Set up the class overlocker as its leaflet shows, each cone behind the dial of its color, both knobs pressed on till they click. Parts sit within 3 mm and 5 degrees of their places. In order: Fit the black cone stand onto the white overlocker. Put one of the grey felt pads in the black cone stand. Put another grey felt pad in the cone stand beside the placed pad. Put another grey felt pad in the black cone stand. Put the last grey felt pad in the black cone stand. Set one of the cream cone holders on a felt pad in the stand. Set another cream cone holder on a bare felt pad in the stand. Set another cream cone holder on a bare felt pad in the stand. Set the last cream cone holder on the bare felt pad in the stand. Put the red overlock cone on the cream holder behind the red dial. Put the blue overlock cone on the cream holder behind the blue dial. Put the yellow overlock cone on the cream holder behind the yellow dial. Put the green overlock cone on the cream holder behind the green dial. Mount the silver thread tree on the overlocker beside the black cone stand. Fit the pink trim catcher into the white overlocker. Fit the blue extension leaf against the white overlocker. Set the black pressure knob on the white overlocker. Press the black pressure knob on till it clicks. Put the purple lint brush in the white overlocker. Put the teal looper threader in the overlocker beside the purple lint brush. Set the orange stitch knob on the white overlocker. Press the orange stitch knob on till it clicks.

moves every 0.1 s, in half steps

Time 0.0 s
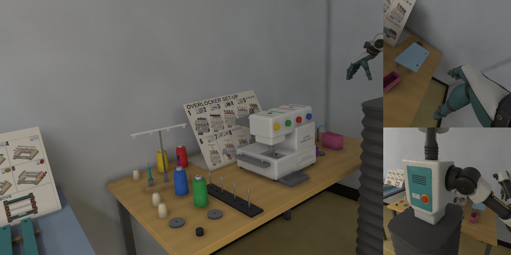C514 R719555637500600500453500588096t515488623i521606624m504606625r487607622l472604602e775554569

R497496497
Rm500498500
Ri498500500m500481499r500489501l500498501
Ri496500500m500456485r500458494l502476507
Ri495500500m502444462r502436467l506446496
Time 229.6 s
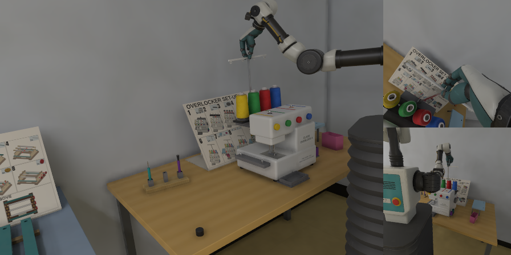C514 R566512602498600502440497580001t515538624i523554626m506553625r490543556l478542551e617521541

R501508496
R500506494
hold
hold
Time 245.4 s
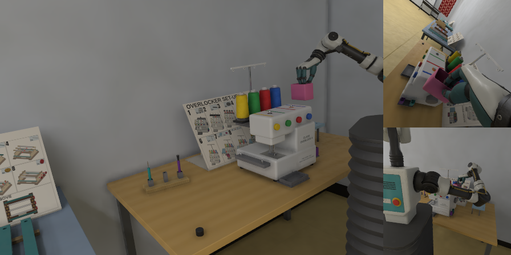C514 R630550594483598489408480466000t515541624i523554625m506553625r490543556l478541551e716544567

R426442433
R429450432497502500500
R442460442
R459472456499500499500
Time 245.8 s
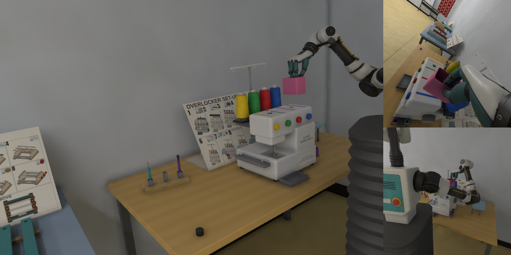C514 R617542582483598488408480467000t515541624i523553625m506553625r490543556l478541551e697553568

R478484474
hold
hold
R500496497
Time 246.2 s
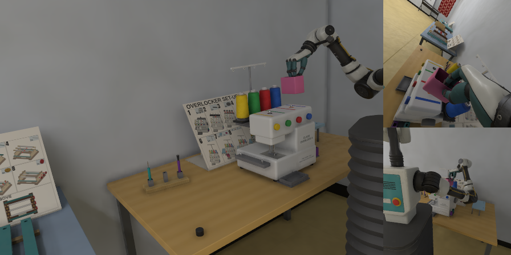C514 R615541580484598488408480466000t515541624i523553625m506553625r490543556l478541551e692555568

hold
B500501501
B500507505
B499519512
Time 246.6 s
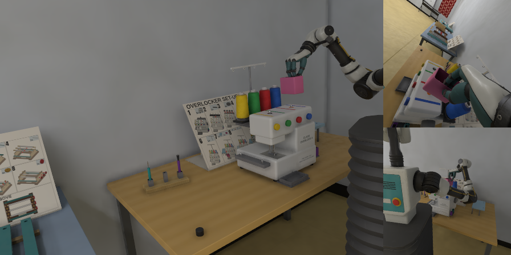C514 R614541579484598487408480466000t515541624i523553625m506553625r490543556l478541551e691555568

B499534521
R493492487501500499500 B498547530
B497556536
B496562540
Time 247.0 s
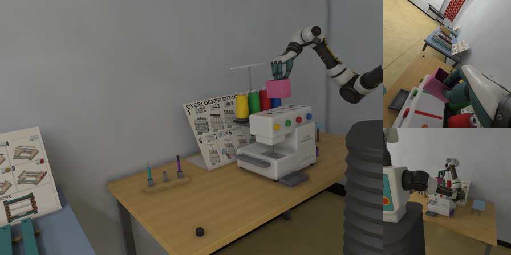C514 R590540557485598486412481458000t515541624i523553625m506553625r490543556l478541551e669555555

B496564542
B496564542
B496561540
B497552534
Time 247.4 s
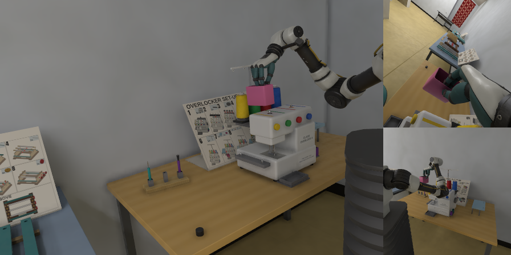C514 R563540528487598485417481447000t515541624i523553625m506553625r490543556l478541551e644555535

B498543528
B499529520
B499516511
hold
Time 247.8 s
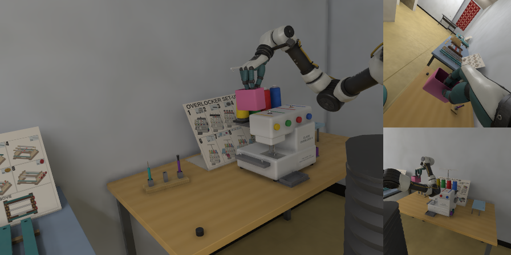C514 R553540514488598484420481443000t515541624i523553625m506553625r490543556l478541551e631554524

hold
hold
hold
hold
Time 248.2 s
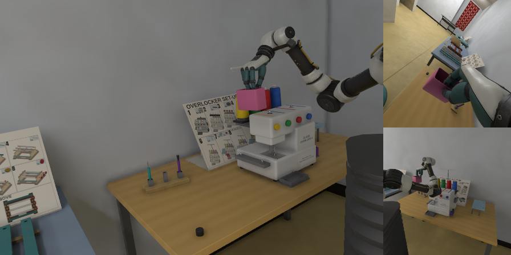C514 R554541516488598483420481444000t515541624i523553625m506553625r490543556l478541551e631555524

hold
Rt501517493i499492497m500491495
hold
hold
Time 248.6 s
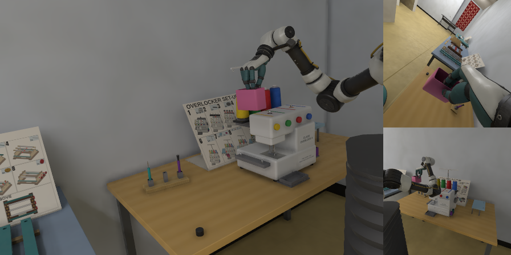C514 R554540515488598484420481444000t515541624i524553625m507553625r490543556l478541551e631555523

hold
hold
R500498494497504494500
R500502494494510489500
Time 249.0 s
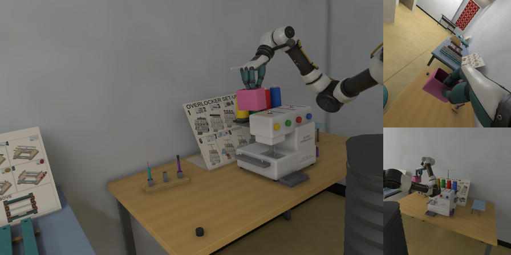C514 R554541515490598483418482445000t515541624i524553625m507553625r490543556l478541551e630555523

R505518491491518483500
R511536486490524479500
R518556478490528476500
R522572474491530475500
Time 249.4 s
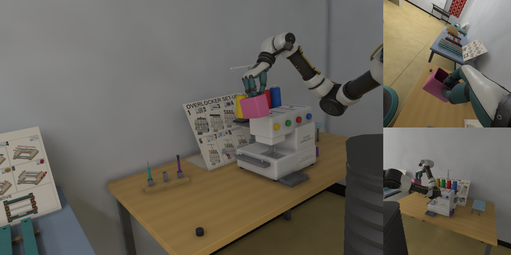C514 R556549512500597477409491460000t515541624i524553625m507553625r490543556l478541551e633558522

R528586471494534475500
R532594470498536476500
R536600471501536479500
R539604474502536480500
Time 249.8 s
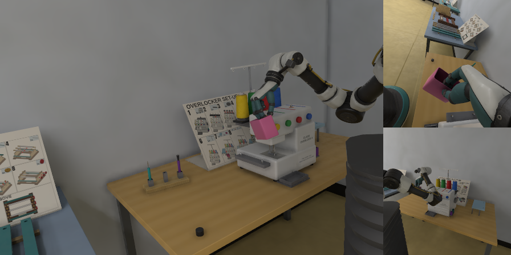C514 R563569507510596474402505484000t515541624i524553625m507553625r490543556l478541551e645566518

R542604479507536481500
R543604481508538483500
R545600485510538484500
R545596490511538486500
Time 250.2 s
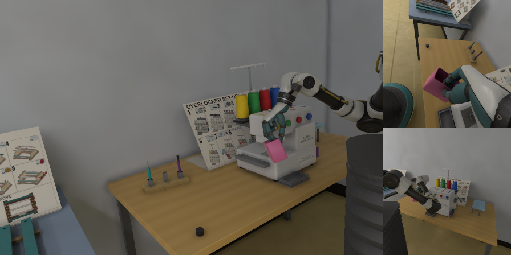C514 R572589504514596475402517510000t515541624i524553625m507553625r490543556l478541551e659575509

R548590499514538486500
R548582504517538488500
R547574512518538490500
R546564519518538492500
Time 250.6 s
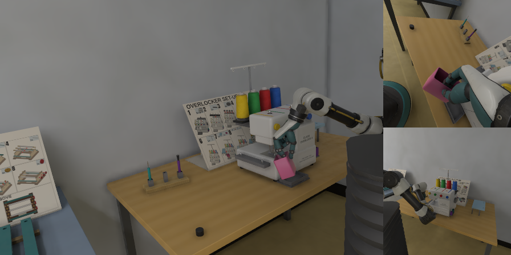C514 R582606506515597481409522536000t515541624i524553625m507553625r490543556l478541551e667585492

R544554526518538495500
R543544530521536498500
R542534534523536502500
R539524540523536505500
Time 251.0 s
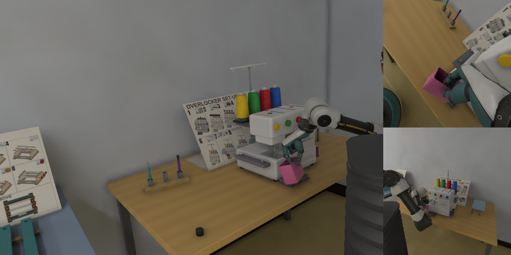C514 R590614513512599491422515560000t515541624i524553625m507553625r490543556l478541551e676587482

R536512543521534509500
R532506542523532514500
R525498538524530518500
R521496531525528521500
